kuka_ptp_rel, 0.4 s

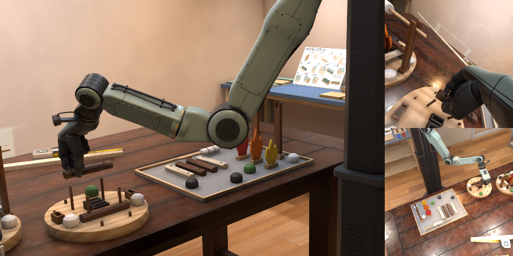R joints -40 23 89 -27 -87 44, 604 337 1052, 0 -1 -100, 99 -15 0, 19, tips 20 38 148, 30 76 150, 8 76 150, -14 51 68. Torso joints 832. Base. Camera -618 1059 1504, 70 -67 -25, -70 -71 -5

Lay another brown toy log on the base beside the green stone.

PTP_REL {A1 -0.72, A2 -0.09, A3 -2.45, A4 0.40, A5 3.24, A6 -0.39}
GRIP(4.8)
